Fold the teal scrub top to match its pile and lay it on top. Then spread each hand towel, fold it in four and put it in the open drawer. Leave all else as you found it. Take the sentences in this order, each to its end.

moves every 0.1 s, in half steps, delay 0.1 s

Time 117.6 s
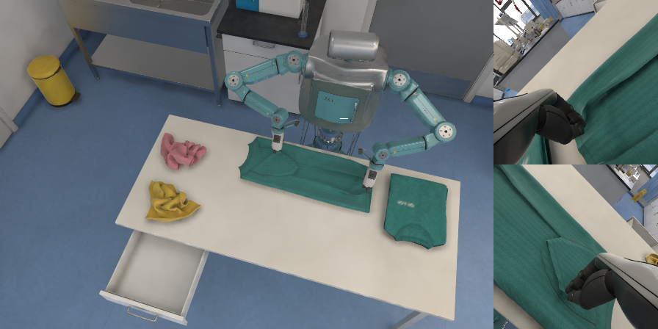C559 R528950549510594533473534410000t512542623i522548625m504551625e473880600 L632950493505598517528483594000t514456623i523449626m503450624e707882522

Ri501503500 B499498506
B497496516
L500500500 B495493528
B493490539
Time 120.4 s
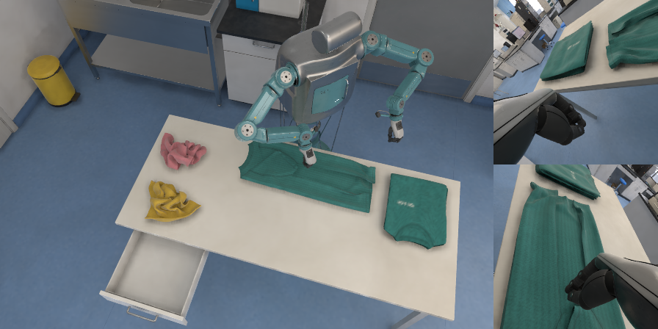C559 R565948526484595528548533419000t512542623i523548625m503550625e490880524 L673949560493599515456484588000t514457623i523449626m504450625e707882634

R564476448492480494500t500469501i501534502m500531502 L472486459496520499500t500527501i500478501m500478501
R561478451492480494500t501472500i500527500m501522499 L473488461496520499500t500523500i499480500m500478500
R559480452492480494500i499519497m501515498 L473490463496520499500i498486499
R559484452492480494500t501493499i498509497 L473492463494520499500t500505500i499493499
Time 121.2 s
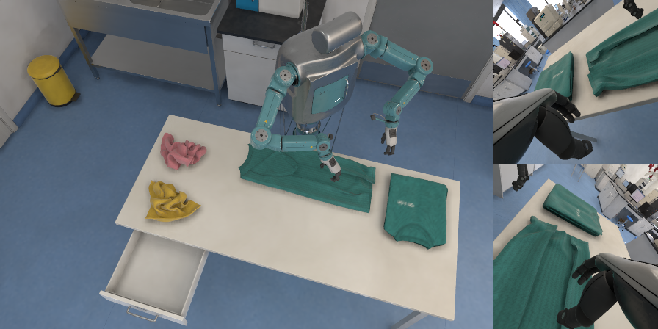C559 R590941505486598514573519434062t514508624i522586625m504584625e507880515 L662945544498600510484490598047t514485624i521423626m504423625e703884621

R551498455492480492500i499499500 L479498470494518499500
R549500456494482491500i499499500 L479500472494518499500e493496479
R547502454494484493500 L479502472494518499500
R547506454497486495500 L481504472494516501500
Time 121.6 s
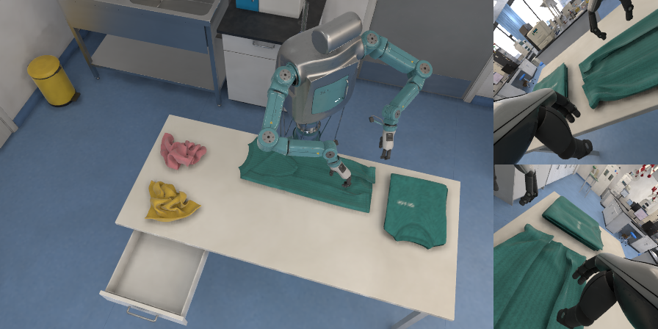C559 R601940495490599508582513444061t514509624i521585625m504584625e515881513 L657945538500600506497494600046t515484624i521423626m504423625e702884616

R545510455497484495500 L482506473492516502500
R543514457496484493500 L482506475492516502500
R543516457496484493500 L482508475494516499500
R542520458496486493500 L484512475494514499500
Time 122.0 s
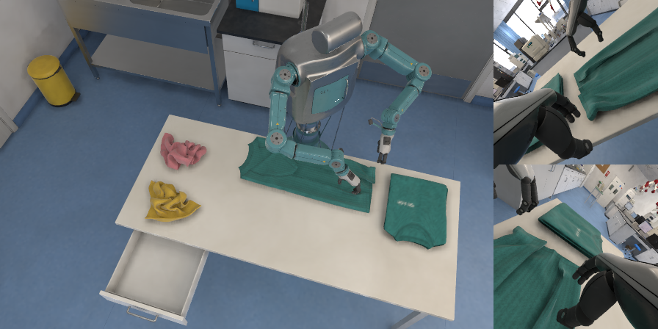C559 R609942486492600505587509452061t514509624i521585626m504584625e522882513 L654946533499600502508498600046t515484624i521423626m504423625e700885613

R542524458496486493500 L484514477492516502500
R540528460497484495500 L485516479492516502500
R538530460495484495500 L485516479494516501500
R538532458494484493500 L485518481494516501500
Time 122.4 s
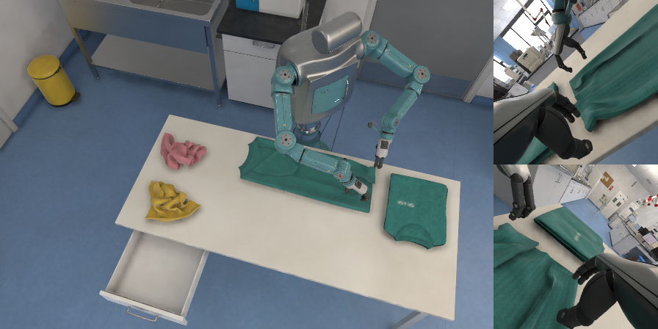C559 R619948476497600502593504464061t515509624i521585626m504584625e536885514 L650950527499600496520504598046t515484624i521423626m504423625e697887609

R534534461497486495500 L488518482494514501500
R521522475497490497500 L491512490496508501500
hold
hold
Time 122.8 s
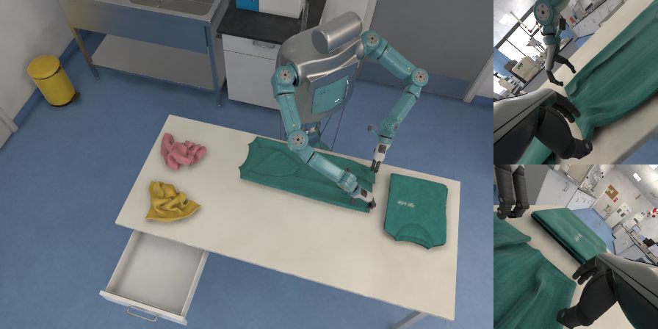C559 R625953470500600501596500472061t515509624i521585626m504584625e546888516 L648953524498600494528507596046t515484624i521423626m504423625e696888608

hold
hold
R500508500 L500510498
R499516502 L495520497
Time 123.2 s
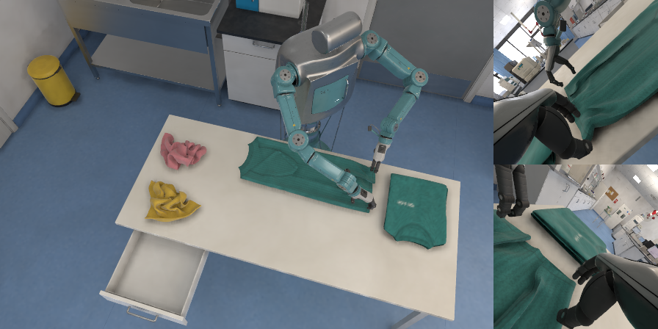C559 R625954470500600500596500472061t515509624i521585626m504584625e546888517 L648953524498600493528507596046t515484624i521423626m504423625e696888608

R499518502 L493522497
R500516500 L493520497
R500514500 L496518499
R500514502 L498514500
